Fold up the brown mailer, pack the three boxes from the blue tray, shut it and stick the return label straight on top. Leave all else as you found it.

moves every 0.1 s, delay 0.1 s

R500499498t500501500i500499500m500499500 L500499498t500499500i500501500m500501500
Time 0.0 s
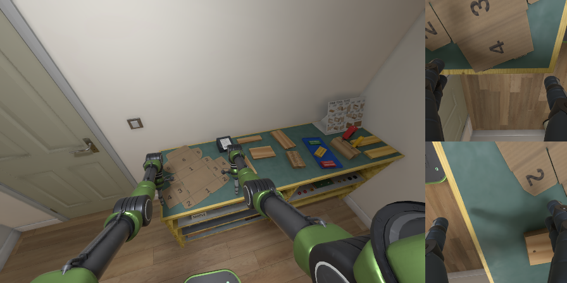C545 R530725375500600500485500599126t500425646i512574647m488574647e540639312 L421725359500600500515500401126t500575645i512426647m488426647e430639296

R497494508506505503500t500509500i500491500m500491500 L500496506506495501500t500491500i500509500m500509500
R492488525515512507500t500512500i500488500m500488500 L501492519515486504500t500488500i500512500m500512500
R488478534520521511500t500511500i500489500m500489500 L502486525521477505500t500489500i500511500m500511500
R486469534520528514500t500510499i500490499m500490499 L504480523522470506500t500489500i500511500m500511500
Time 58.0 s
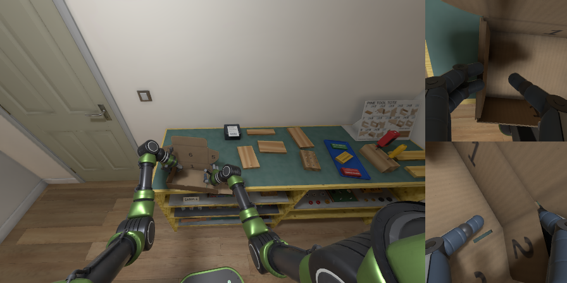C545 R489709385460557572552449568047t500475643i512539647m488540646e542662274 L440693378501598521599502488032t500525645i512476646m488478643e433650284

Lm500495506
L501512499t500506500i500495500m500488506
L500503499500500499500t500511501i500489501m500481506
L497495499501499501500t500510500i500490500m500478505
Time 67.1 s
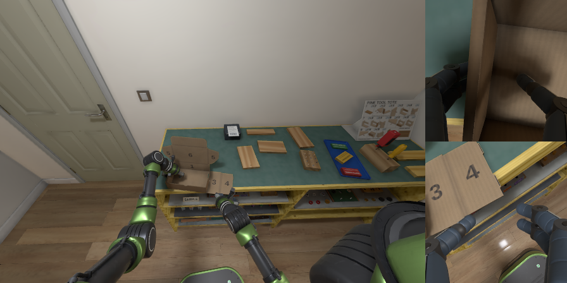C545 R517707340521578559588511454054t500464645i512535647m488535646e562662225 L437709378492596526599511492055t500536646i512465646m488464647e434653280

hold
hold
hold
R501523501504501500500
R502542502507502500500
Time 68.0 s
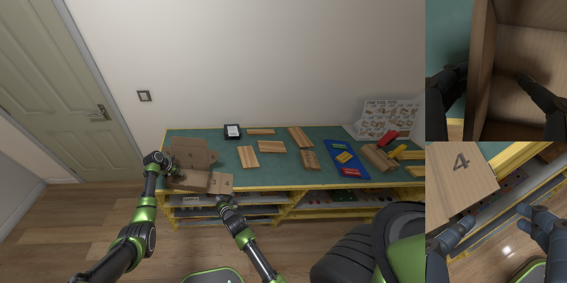C545 R518719343522574564587514454054t500464645i512535647m488535646e561662226 L437709378492596526599511492055t500536646i512465646m488464647e434653280

R503478516501496505500
R500466512500494508500
R495461509500491512500
R488462508501490516500
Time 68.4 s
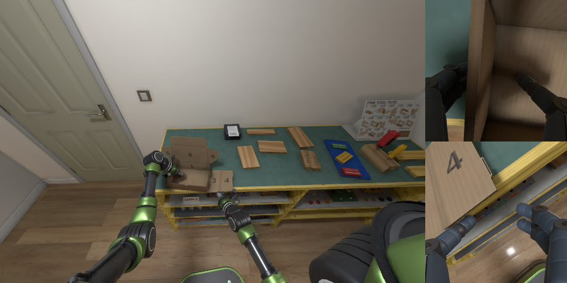C545 R519715348516574566588519457053t500464645i512535647m488535646e558663226 L437709378492596526599511492055t500536646i512465646m488464647e434653280

R481463507501489518500
R475464507499490518500t500499500
R469465508496492518500t500498500
R465467510493495517500
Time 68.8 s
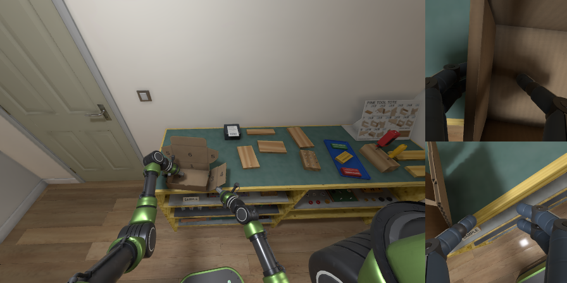C545 R514704350496575566588534467053t500465645i512535647m488535646e555663225 L437709378492596526599511492054t500536646i512465646m488464647e434653280

R463472514491496515500
R462478517490497513500t500498501
R466484519490498510500
R469489519490499508500
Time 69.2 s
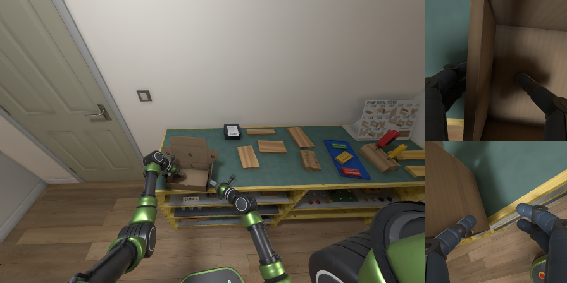C545 R503695353480578560583546468053t500464645i512535647m488535646e553664232 L437709378492596526599511492054t500536646i512465646m488464647e434653280

R472493518491500506500
R473498517490501505500t500498500
R473504517489502502500 Lt500502501
R474509517487503499500t500493500
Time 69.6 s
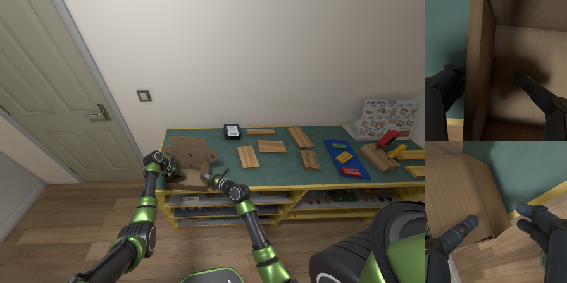C545 R494692358473581551579549463050t500468645i512535647m488535646e550666243 L437709378491596526599511492054t500535646i512465646m488464647e433653280

R478513516486503495500t500493500
R482516515485503491500
R488518513485504488500 Lt500502502
R493520511486507486500 L496519494
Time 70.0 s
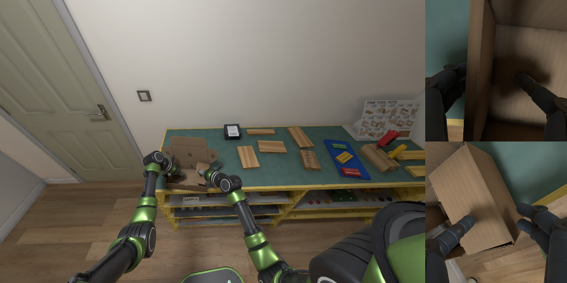C545 R488695363477589540579541454056t500462645i512535647m488535646e546666254 L437709378491596526599511492055t500536645i512465646m488464647e434653280

R496523506491509486500
R497525503497511487500t500501501
R497519501500508490500
R498513500t500502501 Lt500502503
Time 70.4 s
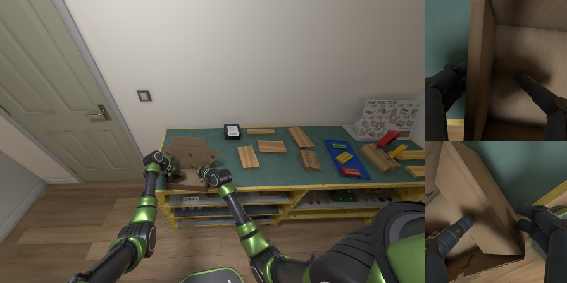C545 R486702365493595530579524444057t500461645i512535647m488535646e542665262 L437709378492596526599511492055t500536645i512465646m488464647e434653280

hold
Rt500503500
Lt500501502
R500502501500500500500t500503499
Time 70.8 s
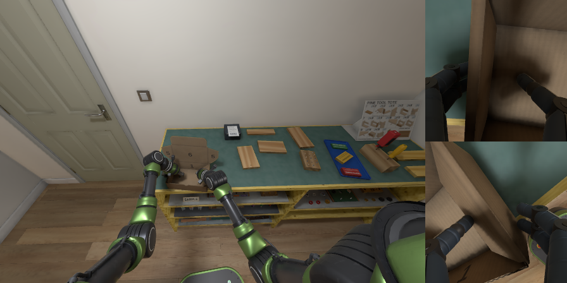C545 R486704365499595531578520441056t500461646i512535647m488535646e541665262 L437709378492596526599511492055t500537646i512465646m488464647e434653280

Rt500504499
hold
R500502503501496498500t500501500i500495500m500495500
R499502509503490495500t500499500
R499502514505485493500i500495500
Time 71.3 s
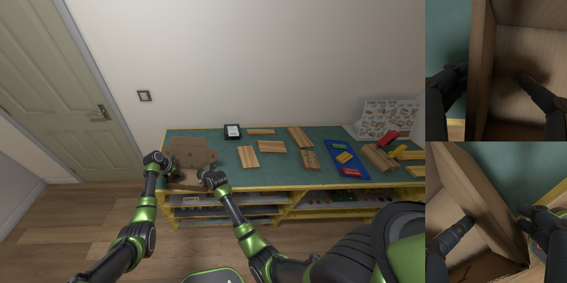C545 R486704365499595532578521441055t500462645i512534647m488535646e541665262 L437709378492596526599510492055t500537646i512465646m488464647e434653280

R498502517507482491500i500495500m500501500
R499502517507481490500i500495500
R500502515507482489500i500495500
R501502514507482488500i500495500
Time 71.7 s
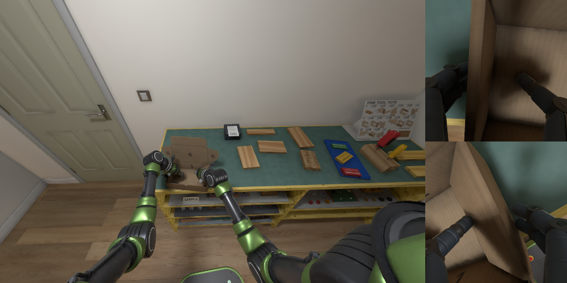C545 R486705370501593538589517457052t500461645i512528647m488533647e540664265 L437709378492596526599511492055t500537646i512465646m488464647e434653280

R501502514507483488500i500495500m500501500
R501503513507484489500i500495500
R502504511506488491500i500495500
R503506510506490493500i500499500 Lt500500501
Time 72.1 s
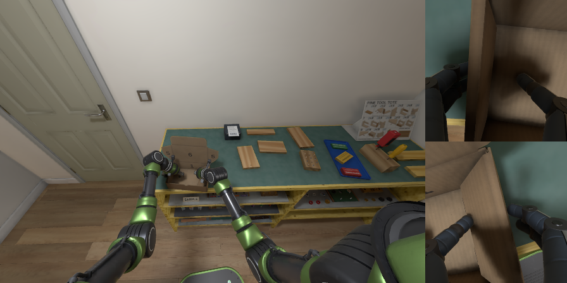C545 R487705374504589545597507477050t500461645i512522647m488534647e539663268 L437709378492596526599511492055t500537646i512465646m488464647e434653280

R504507510506493495500t500507499i500496498m500495499
R504507510506494496500
R504507509505495496500i500496499
R505508507505496497500t500505500i500496500m500497500
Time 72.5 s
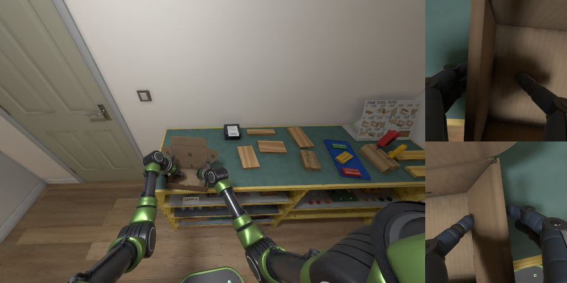C545 R488707377505585552599502486044t500464645i512519646m488531646e539663268 L437709378492596526599511492055t500536645i512465646m488464647e434653280

R505508506505498498500i500496500m500497500
R505507504t500505500m500497500
Ri500497500m500497500
R501502502t500506500i500497500m500497500
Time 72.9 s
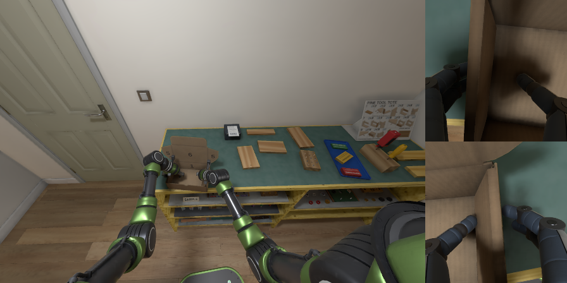C545 R490708379506582557599500490037t500467645i512515646m488528646e540664268 L437709378492596526599511492055t500536645i512465646m488464647e434653280

R500500501t500506499i500496499m500496500
Rt500507499i500495499m500495500
Rt500508498i500495498m500495499
Rt500509498i500494498m500495499 L499501501500500500500t500500502
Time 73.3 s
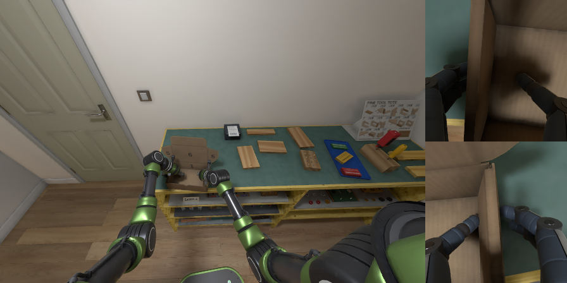C545 R490709379506582557599500490030t500470645i512512645m488523646e540664267 L437709378492596526599511492055t500536645i512465646m488464647e434653280

Rt500510498i500493498m500495499
R499500500t500510498
Rt500511498i500491497m500496499 L500501500
Rt500511497i500488496m500496499
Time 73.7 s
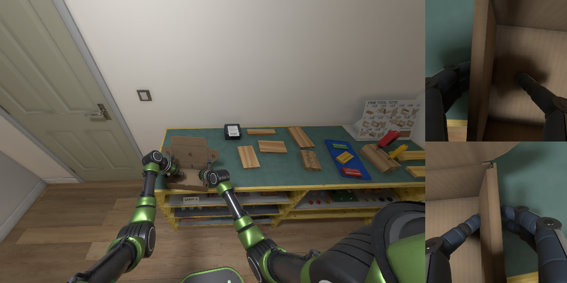C545 R491709379506582557599500490025t500473644i512513646m488518645e541664266 L438709377494597525599508492056t500537647i512465646m488464647e434653279

Rt500512497i500487495m500496499
R501500498t500512497i500486495m500496499 L499506497499500504500t500499500
R502499497t500513496i500485494m500496499 L498513495499500506500
R503498497t500514496i500484494m500496499 L497515494499500506500
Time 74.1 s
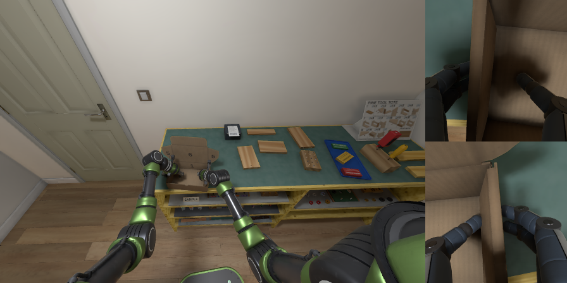C545 R490709378506582557599500490022t500474644i512512646m488514644e541664266 L438709377493596525599510492055t500536647i512465646m488464647e434653279

Rt500516495i500484494 Lt500499500
R502497500 L497515494498500504500
Rt500518494i500484493m500497499 L496515495t500499500
R501496501t500519494i500484493m500497499
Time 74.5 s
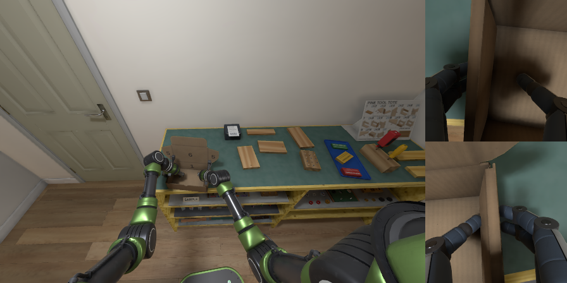C545 R491709378506582557599500490020t500474645i512510646m488512643e541664266 L437709378491596526599512492055t500536645i512465646m488464647e434653279

R500495501t500520493i500482492m500495498
Rt500519493i500481491m500495498
R499494501t500519493i500480491m500494498
R499497500i500480491m500493498 Lt500499502
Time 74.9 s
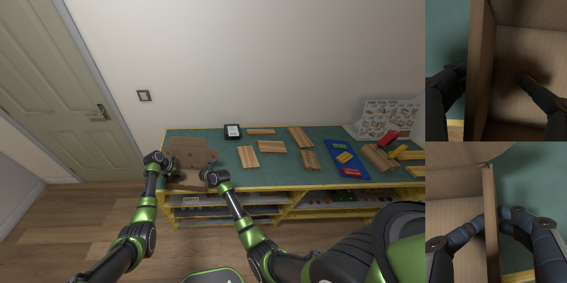C545 R491708378506582556599500489010t500481643i512507645m488509642e540664266 L437709377491596525599511492055t500536644i512465646m488464647e434653279

R498501500500500499500t500514495i500479490m500493498
Rt500514495i500478489m500492498
R497501500t500515494i500477488 Lt500500502
R498500500500500499500m500492497
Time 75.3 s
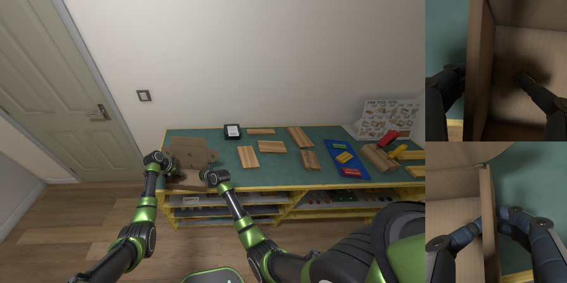C545 R491709378507582556599499489004t500485643i512505646m488506643e540664266 L437709378491596525599511492054t500535645i512465646m488464647e434653279

Ri500476488
Lt500501502
hold
R497500500t500510496i500484492m500495498
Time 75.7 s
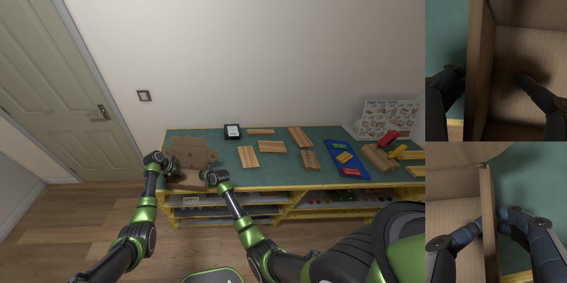C545 R491709379508582557599499489003t500485643i512505646m488506643e540664267 L437709378491596526599512492054t500536645i512465646m488464647e434653279

Rt500502499i500496498m500499499 Lt500501502
R495500499t500499500i500501500m500501500
R495499499499499501500t500498500i500502500m500502500
R495497499498499501500t500496500i500502499m500503500
R496489497494499502500t500494500i500505499m500506500
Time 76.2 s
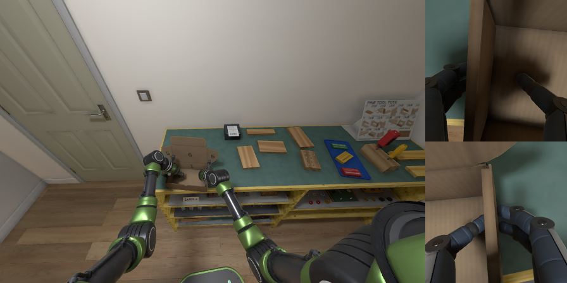C545 R490708379507582557599499489008t500483643i512509647m488509644e540664267 L437709378491596526599511492054t500536646i512465646m488464647e434653280

R496479494489500502500t500491501i500515498m500512501
R496469491484500502500t500494502i500517498m500514502
R497464490481500501500t500497502i500512499m500510502
R497462490480500501500i500504500m500504501
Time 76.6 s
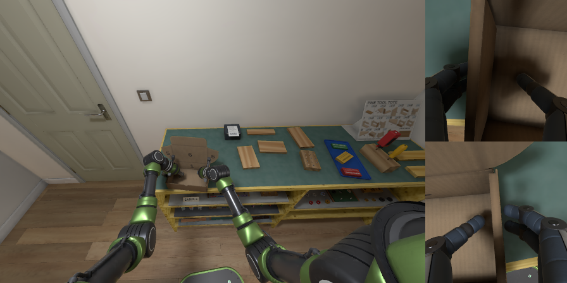C545 R489703377505587549599500489028t500475644i512521646m488520645e539663270 L437709378491596526599511492055t500536646i512465646m488464647e434653280

R495464491480500501500i500499501
R490473492483500501500m500500501
R485484494487500501500
R483495495491500501500
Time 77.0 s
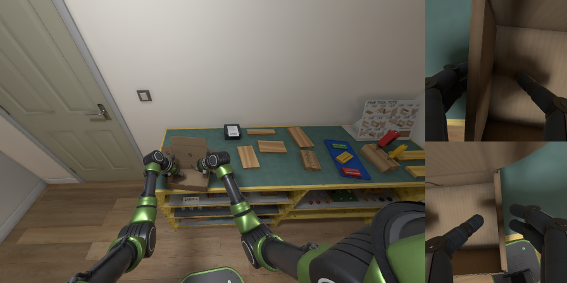C545 R488692373503595530599500490033t500475645i512525646m488525646e536660278 L437709378491596526599511492055t500536646i512465646m488464647e434653280

R484502497494500501500
R489509498 Lt500500501
R494513499
R497516500
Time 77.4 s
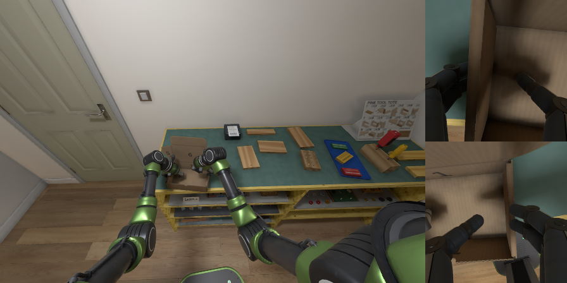C545 R483691372502598521599500490033t500475645i512525647m488525647e534658282 L437709378491596526599511492055t500536646i512465646m488464647e434653279

R499518500
R499518500
L497515495t500501501
hold
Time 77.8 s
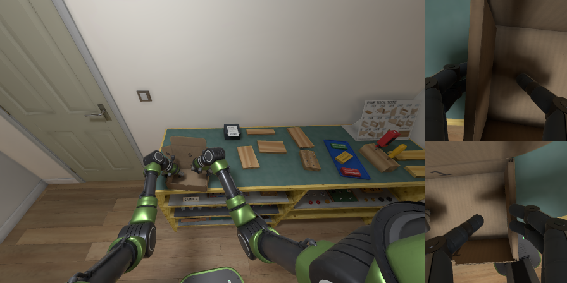C545 R483693373503598521599499490032t500475645i512525647m488524644e533658283 L437709379491596526599512492054t500536646i512465646m488464647e434653280

Rm500500504
Rm500501505
R499514499t500497500i500503500m500504505 Lt500501501
R498505497t500489500i500510500m500513505
R496493494502501502500m500516505 L497514495
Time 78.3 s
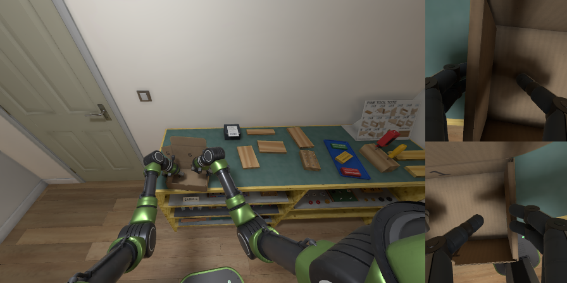C545 R483693373504598521599499490033t500474645i512525647m488524644e533658284 L437709379491596526599512492054t500536646i512465646m488464647e434653280

R488489480507504503500m500517504 L498511495498500504500
R478489463513507504500m500516503 L498506495t500501501
R467492449517509504500m500505500 L499502495499499504500
R459496442518510503500m500496498 L500497495500500502500
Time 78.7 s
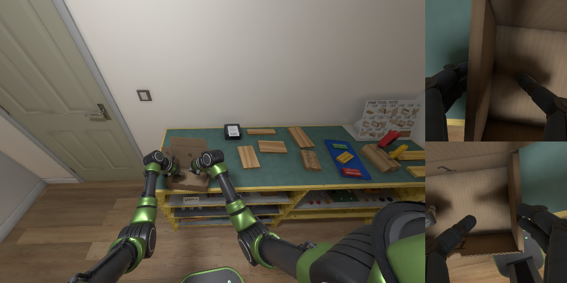C545 R480690367502597526599501486055t500464645i512534647m488540649e534660276 L437709377491596525599511492055t500537645i512465646m488464647e435653278

R453503446517509501500m500494498 L501494497501501498500
R448511454514508498500m500495498 L501491501503502494500
R456527468509505497500 L502490503503502493500t500499500
R470544482505503497500 L503493503503502494500
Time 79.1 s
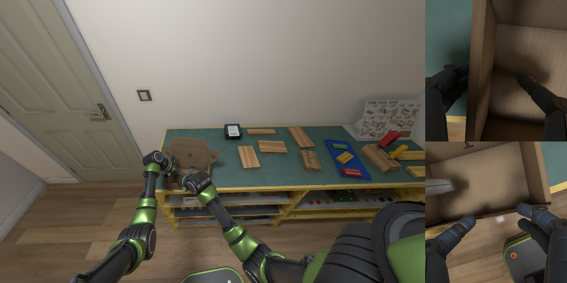C545 R466691351505590543597505477054t500464645i512535647m488536647e537664261 L438708376493596526599510492056t500537646i512465646m488464647e435654277

R487550497 L505496501t500499499
R498543508 L507498500
R510528518501498500500 L514499504500499500500
R521515524500496501500 L522500510500497500500
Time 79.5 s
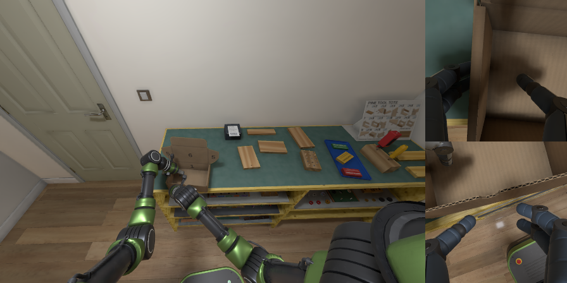C545 R459704348509588546597503474053t500464645i512535647m488535646e536664260 L439706377498596528599505491054t500536646i512465646m488464647e434654277

R531507528500495500500 L529500517500495500500
R538502530500494501500 L534500521500494500500
R542500531500494500500 L536499525500494500500
R543499532500495500500 L538500526500494500500
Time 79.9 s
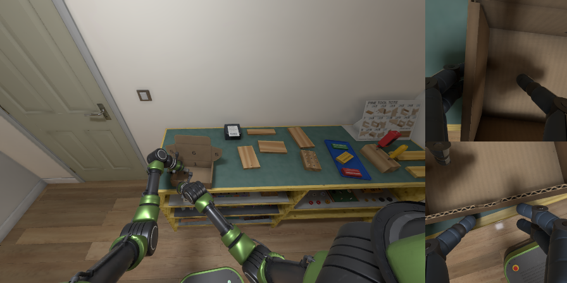C545 R467708356507588547598504479053t500464645i512535647m488535646e537664261 L447706382497596528600505495055t500536645i512465646m488464647e437652281

R543499532501495500500 L538500528501495500500
R542500532501496500500 L539500528501496500500
R542500532501496500500 L539499529501497500500
R541499531500497500500 L539499529500497500500
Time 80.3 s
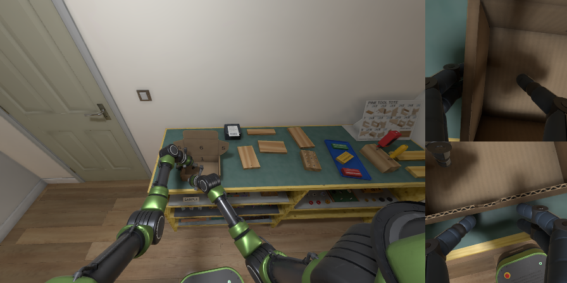C545 R480708366504588547599504485053t500464645i512535647m488535646e540664263 L459707391495596528600505501055t500536645i512465646m488464647e442646288

R532499525 L530499522
R520499515 L519499513
L507499504501499500500
hold
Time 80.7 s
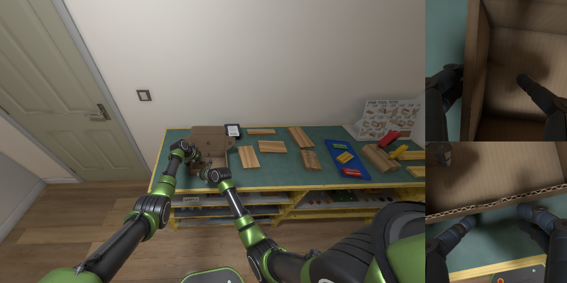C545 R491708375502588547599504487053t500464645i512535647m488535646e541663266 L469707398494596527600505503055t500536645i512465646m488464647e446638297

L500499498
hold
hold
hold
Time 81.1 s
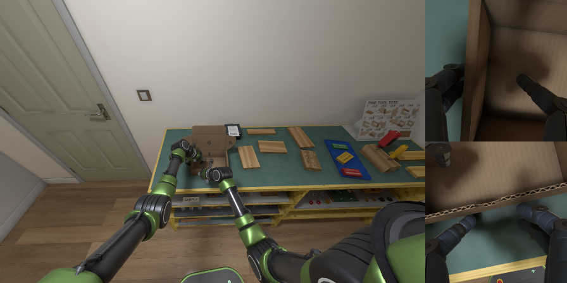C545 R492708375502588547599504487053t500464645i512535647m488535646e541663267 L469706399494596528600505504055t500536645i512465646m488464647e447638297

R501499498
L500498498
R501499497
hold
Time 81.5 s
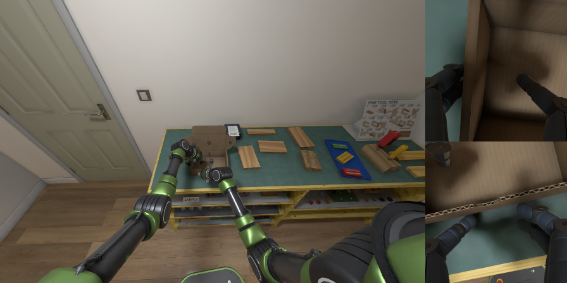C545 R492708375502588547599504487053t500464645i512535647m488535646e541663266 L469706399494596528600505504055t500536645i512465646m488464647e447638297

hold
hold
R500489491t500498500i500502500m500502500 L494487496t500505500i500496500m500496500
R500476484 L487472494t500506500i500494500m500495500
R500458481 L482455491m500495500
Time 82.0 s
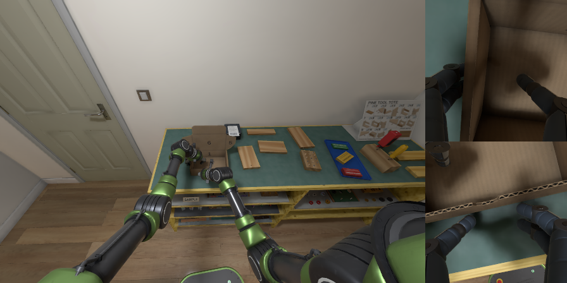C545 R492707374502588547599504487054t500464645i512535647m488535646e541664266 L469706398494596528600505504056t500537645i512464646m488464647e446639297

R504446484 L477446490501502500500i500497500
R519449491499505500500 L461450493504504501500
R538460497498511500500 L443460497507508501500
R560478502496517501500 L425472499510510502500
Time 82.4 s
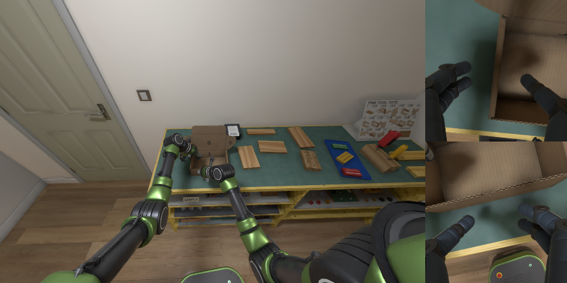C545 R493693370503588547599504486057t500462645i512536647m488537646e542664263 L462691397494595530600505502065t500542645i512459646m488460647e443642293

R576490505496522501500 L415478501513512502500
R586498506495525502500 L410482499514513502500
R591500505496526502500 L408482498515513503500
R593501503496526502500 L408483497516513503500
